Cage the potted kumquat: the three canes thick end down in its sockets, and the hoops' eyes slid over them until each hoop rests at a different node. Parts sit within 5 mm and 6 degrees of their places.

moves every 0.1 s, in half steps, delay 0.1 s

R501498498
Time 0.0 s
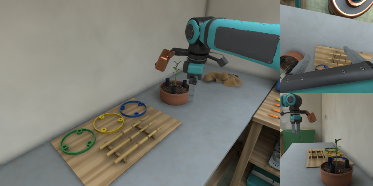C530 R549588401500600500463500407110

B498496500
B494485500
B487470500
R504498501 B481456500
B477447500
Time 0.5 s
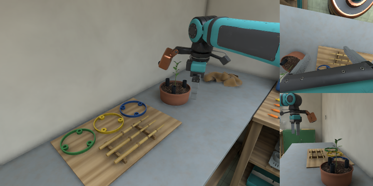C530 R554588407500600500463500407110

B476444500
B477446500
B480453499
B485464499
B491479500
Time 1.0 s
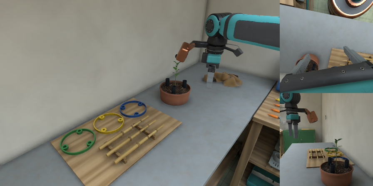C530 R576588428500600500463500407110

hold
hold
hold
hold
hold
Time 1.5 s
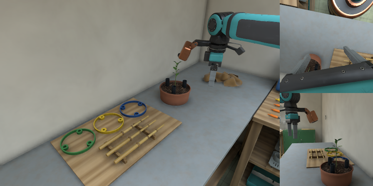C530 R577588429500600500463500407110

hold
hold
R488506496500498500460
R473514493500496503460
R451528489502488507460
R436538485504478511460
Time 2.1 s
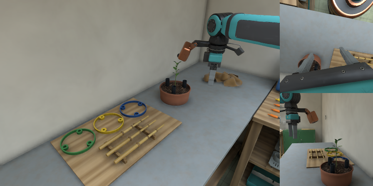C530 R575589429500600500464500407074

R430542483505468516472
R426542482506462519500
R427542481505458524500
R425540480502458524500
R428540476502456524500
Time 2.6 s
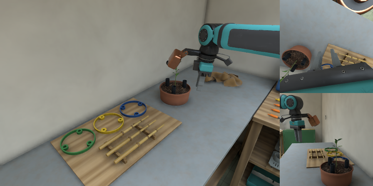C530 R561598426490599502484500401028

R426538475499458524500
R427538474499456524500
R427536471497458525500
R428536469497458525500
R429536468495458524500
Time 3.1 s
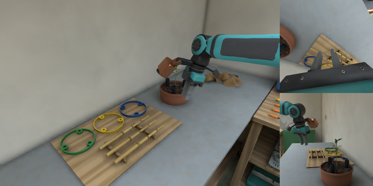C530 R546606421474596496515500401028

R431536469493456522500
R431538469492456521500
R433542470489456522500
R434542468489458522500
R437546468487458520500
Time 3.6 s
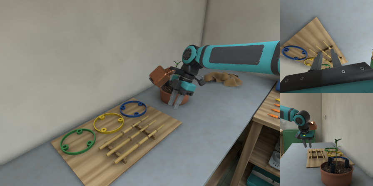C530 R531615415463591481545500410028

R440550470487458520500
R446560475488462516500
R455570479488470513500
R471566486491480508500
R484554491
